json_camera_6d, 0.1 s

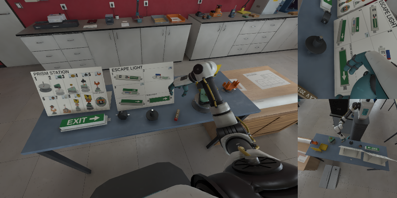R 177 -31 710, 1 65 76, -95 -22 21, 53, tips 15 13 124, 23 81 125, 6 81 125, -10 40 66, -22 39 60. Base. Camera 673, 0 -66 -75
{"arm": {"position": [0.177, -0.031, 0.710], "rotation": [-0.303, 0.731, -0.612, -0.953, -0.224, 0.205], "gripper": 0.053, "thumb": [0.015, 0.013, 0.124], "index": [0.023, 0.081, 0.125], "middle": [0.006, 0.081, 0.125], "ring": [-0.010, 0.040, 0.066], "little": [-0.022, 0.039, 0.060]}, "base": [0.000, 0.000, 0.000]}

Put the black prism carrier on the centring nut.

{"arm": {"position": [0.177, -0.031, 0.708], "rotation": [-0.304, 0.731, -0.611, -0.953, -0.223, 0.207], "gripper": 0.053, "thumb": [0.015, 0.012, 0.124], "index": [0.023, 0.081, 0.125], "middle": [0.006, 0.081, 0.125], "ring": [-0.010, 0.040, 0.066], "little": [-0.021, 0.039, 0.060]}, "base": [-0.014, 0.034, 0.065]}
